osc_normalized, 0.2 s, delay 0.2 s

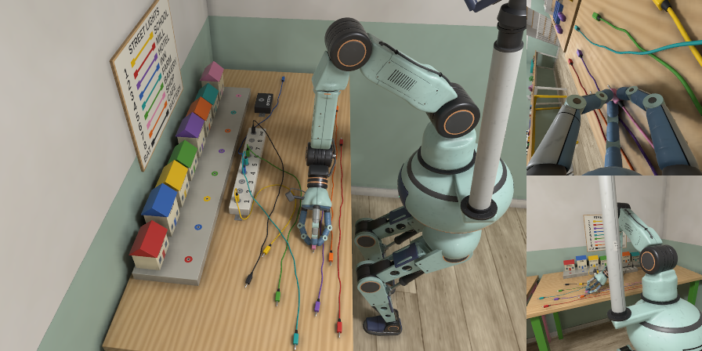R 312 280 776, -2 82 -58, 2 -58 -82, 10, tips 0 -10 147, 13 5 147, -13 5 147. Base. Camera 329 1078 1790, 11 -71 -69, -99 -13 -2

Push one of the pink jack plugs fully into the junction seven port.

[-0.001, -0.001, 0.041, 0.000, 0.000, 0.000, 1.00, 0.000, 0.059, -0.035, -0.072, -0.046, -0.057, 0.074, -0.041, -0.052, 0.000, 0.000, 0.000]
